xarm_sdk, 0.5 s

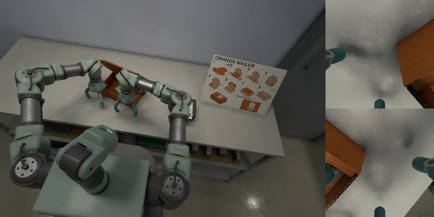R 492 42 851, -7 0 -100, -99 11 7, 100, tips 0 -58 147, 50 29 147, -50 29 147. L 551 230 823, -10 3 -99, 89 -45 -10, 104, tips 0 59 147, 52 -30 147, -52 -30 147. Base. Camera -68 -142 1754, 55 -1 -84, 12 -99 9
right.set_servo_cartesian([491.7, 41.6, 850.7, 176.0, -0.3, -96.5])
right.set_gripper_position(597)
right.move_thumb(0.0, -58.0, 146.9)
right.move_index(50.3, 29.1, 147.1)
right.move_middle(-49.8, 28.9, 146.7)
left.set_servo_cartesian([551.3, 230.3, 823.0, -174.0, 1.2, 63.4])
left.set_gripper_position(621)
left.move_thumb(0.0, 59.5, 146.6)
left.move_index(52.4, -30.0, 146.8)
left.move_middle(-51.9, -30.0, 146.6)
base.move(0.0, 0.0, 0.0)

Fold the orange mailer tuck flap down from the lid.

right.set_servo_cartesian([488.0, 40.4, 834.5, 175.9, -0.3, -97.0])
right.set_gripper_position(600)
right.move_thumb(0.0, -58.4, 146.5)
right.move_index(50.6, 29.3, 147.1)
right.move_middle(-50.6, 29.4, 146.8)
left.set_servo_cartesian([550.3, 230.0, 819.0, -173.1, 1.3, 63.4])
left.set_gripper_position(638)
left.move_thumb(0.0, 63.1, 146.4)
left.move_index(52.9, -29.8, 146.7)
left.move_middle(-51.9, -30.2, 146.5)
base.move(0.0, 0.2, 0.0)
